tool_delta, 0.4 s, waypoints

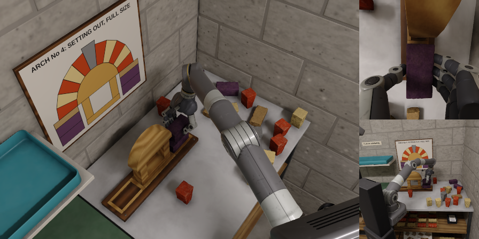R -11 1237 984, -21 96 -16, -78 -7 62, 50, tips 0 -38 175, 30 36 178, 0 36 178, -30 36 178. Base. Camera 1376, 0 77 64, 100 1 0

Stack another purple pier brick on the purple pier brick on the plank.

R501502500498500500485t500522494i500488498m500489498r500488498 B500500501
